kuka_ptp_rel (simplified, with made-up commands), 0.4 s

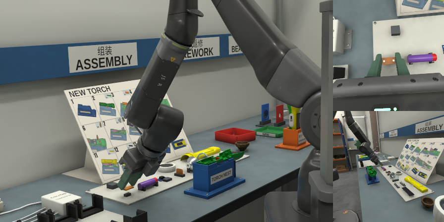R joints -67 50 99 49 -10 140, 336 468 843, 36 51 -78, 82 -57 0, 29. Torso joints 478. Base. Camera -919 222 1240, 98 11 -16, 10 -99 -4

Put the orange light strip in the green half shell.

PTP_REL {A1 7.41, A2 -6.99, A3 5.45, A4 3.34, A5 6.90, A6 -11.45}
GRIP(23.0)
